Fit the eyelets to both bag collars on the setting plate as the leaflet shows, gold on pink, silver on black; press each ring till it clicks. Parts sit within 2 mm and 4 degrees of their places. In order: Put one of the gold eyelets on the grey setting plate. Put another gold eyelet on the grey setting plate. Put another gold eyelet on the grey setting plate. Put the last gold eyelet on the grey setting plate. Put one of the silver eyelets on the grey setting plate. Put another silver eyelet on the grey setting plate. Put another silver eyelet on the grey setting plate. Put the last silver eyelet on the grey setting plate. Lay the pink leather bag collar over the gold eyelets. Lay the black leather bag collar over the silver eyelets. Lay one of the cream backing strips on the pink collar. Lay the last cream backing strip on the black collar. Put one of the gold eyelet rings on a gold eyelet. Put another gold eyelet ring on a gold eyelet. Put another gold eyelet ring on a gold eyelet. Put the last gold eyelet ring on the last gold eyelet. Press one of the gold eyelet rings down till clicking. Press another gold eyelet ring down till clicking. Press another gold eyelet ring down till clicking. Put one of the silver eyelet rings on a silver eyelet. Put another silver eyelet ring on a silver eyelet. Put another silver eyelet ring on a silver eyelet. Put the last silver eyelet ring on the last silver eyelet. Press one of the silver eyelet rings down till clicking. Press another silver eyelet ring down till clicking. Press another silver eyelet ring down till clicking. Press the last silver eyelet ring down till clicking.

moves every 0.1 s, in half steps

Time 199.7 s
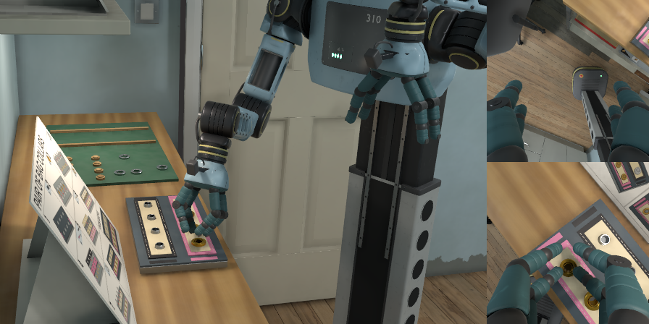C520 R479640544483591461408500539012t519486631i519514631m481515631r481485631e505608639 L558569501500600500429500570112t519566631i519434631m481434631r481566631e633527512

hold
R500506503
R500514503
R503518503
R503516503
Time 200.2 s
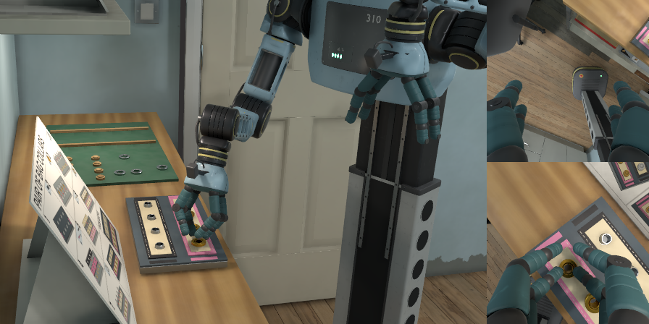C520 R479642544483591461408500539012t519486631i519514631m481515631r481485631e505608639 L558569501500600500429500570112t519566631i519434631m481434631r481566631e633527512

R500516503
R500518503
R500520503
R500524503
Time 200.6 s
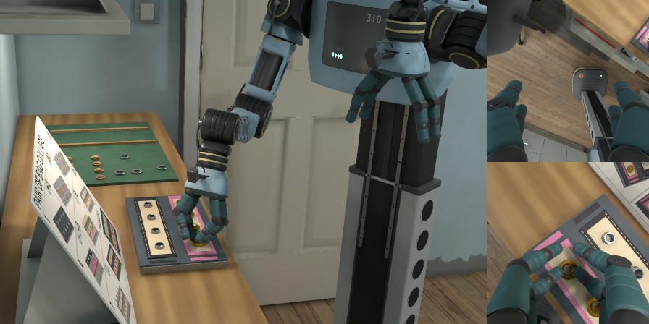C520 R479644544483590461408500539012t519486631i519514631m481515631r481486631e506608639 L558569501500600500429500570112t519566631i519434631m481434631r481566631e633526512

R500528503
R499528501
Rm500499501
hold
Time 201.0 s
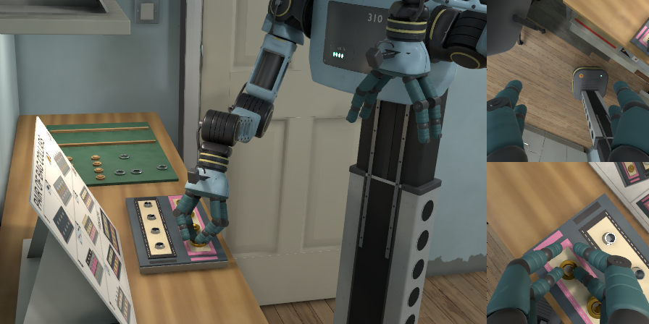C520 R479644544483590461408499539012t519486631i519514631m481515630r481486630e506608639 L558569501500600500429500570112t519566631i519434631m481434631r481566631e632526512

Rr500499502
Rm500498502
hold
Rr500499502
R498522504m500498502r500499502
R500512503
R500504503r500499502
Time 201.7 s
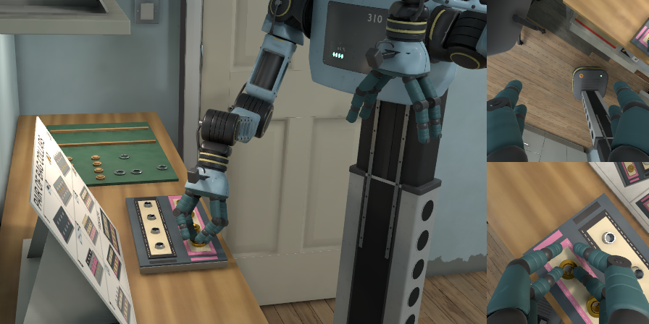C520 R479644544483591461408499539012t519486631i519514631m481515631r481486631e505608639 L558569501500600500429500570112t519566631i519434631m481434631r481566631e632527512

R500494503
R497484508499502499500
R495472518
R490468542499506499500m500500499r500500499
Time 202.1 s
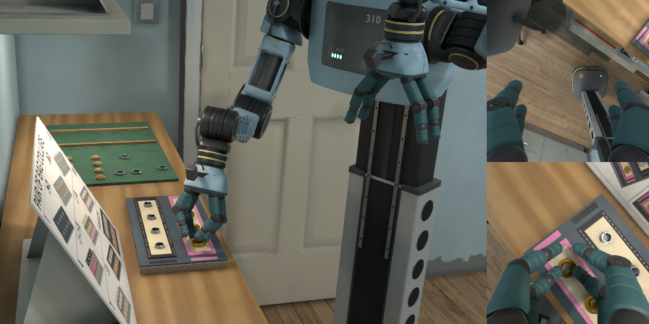C520 R479642545483591462408500540012t519486631i519514631m481513632r481485633e505608639 L557569501500600500429500570112t519566631i519434631m481434631r481566631e632527512

R484478567499512499500m500501499e493508551
R479492583500514500500
R478502578500514500500
R484504559500510500500
